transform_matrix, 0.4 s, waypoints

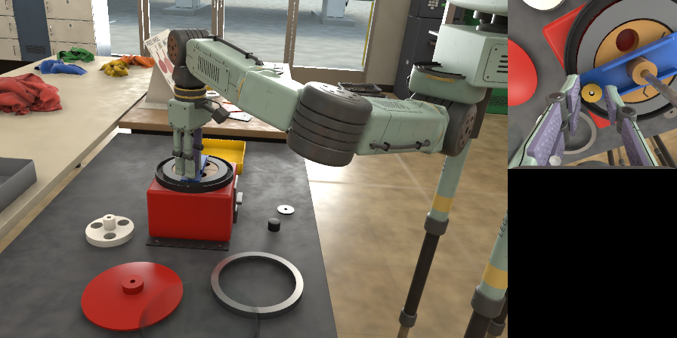R 712 -22 178, 0 0 -100, -43 -90 0, 29. Base. Camera 568 794 554, 1 -91 -42, -100 -4 6
matrix: 0.903 -0.431 -0.001 0.712 -0.431 -0.903 -0.001 -0.022 0.000 0.002 -1.000 0.178; gripper: 0.029
base: 0.000 0.000 0.000

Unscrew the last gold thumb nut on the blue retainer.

matrix: 0.229 -0.973 -0.002 0.712 -0.973 -0.229 -0.002 -0.021 0.001 0.003 -1.000 0.176
